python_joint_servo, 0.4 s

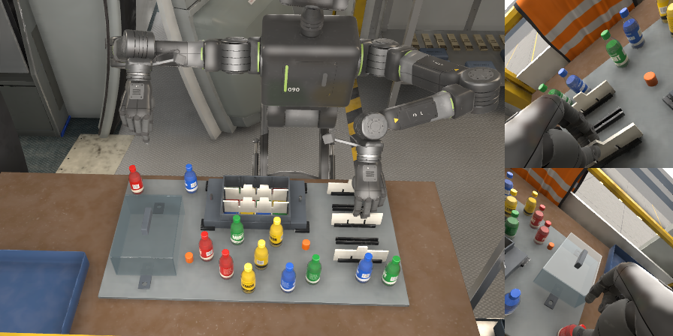R joints 124 91 -78 115 -91 88 -155, 400 -428 214, 6 0 -100, 100 0 6, 20, tips 15 23 125, 15 71 125, 6 44 75, -10 40 66, -22 39 60. L joints 116 39 -104 115 62 -74 82, 523 116 74, 6 0 -100, -100 -1 -6, 0, tips 15 -39 125, 21 -55 125, 4 -55 125, -10 -40 66, -22 -39 59. Torso joints 205. Base. Camera 1336 -132 1087, -69 -2 -73, -3 100 0
right.servo_j([2.161, 1.580, -1.364, 2.013, -1.583, 1.536, -2.709])
right.gripper.move(0.020)
right.move_thumb(0.015, 0.023, 0.125)
right.move_index(0.015, 0.071, 0.125)
right.move_middle(0.006, 0.044, 0.075)
right.move_ring(-0.010, 0.040, 0.066)
right.move_little(-0.022, 0.039, 0.060)
left.servo_j([2.029, 0.681, -1.811, 2.007, 1.085, -1.285, 1.439])
left.gripper.move(0.000)
left.move_thumb(0.015, -0.039, 0.125)
left.move_index(0.021, -0.055, 0.125)
left.move_middle(0.004, -0.055, 0.125)
left.move_ring(-0.010, -0.040, 0.066)
left.move_little(-0.022, -0.039, 0.059)
torso.move(0.205)
base.move(0.000, 0.000, 0.000)

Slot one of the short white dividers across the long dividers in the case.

right.servo_j([2.164, 1.579, -1.360, 2.010, -1.581, 1.540, -2.710])
right.move_thumb(0.015, 0.022, 0.125)
right.move_index(0.015, 0.072, 0.125)
right.move_little(-0.021, 0.039, 0.060)
left.servo_j([2.160, 0.559, -1.733, 1.925, 1.264, -1.375, 1.420])
left.move_thumb(0.014, -0.046, 0.122)
left.move_index(0.021, -0.049, 0.123)
left.move_middle(0.005, -0.047, 0.121)
left.move_ring(-0.010, -0.041, 0.066)
left.move_little(-0.021, -0.039, 0.059)
torso.move(0.203)
